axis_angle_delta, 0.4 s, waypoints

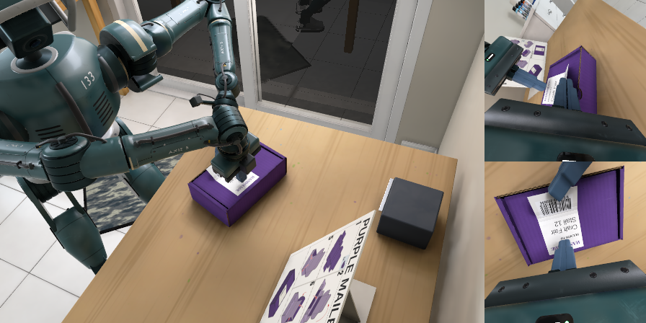R 430 213 92, -12 15 -98, -3 99 16, 0. L 340 221 84, 58 -73 -35, -52 -1 -85, 0. Base. Camera 931 -178 852, -52 42 -74, 69 71 -9

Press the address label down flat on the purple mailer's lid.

right position: 0.0 0.0 -1.7; gripper: 0.0
left position: 0.0 0.0 -0.2; rotation: 0.00 1.00 0.00 0.5; gripper: 1.2
base: 0.0 0.0 0.0
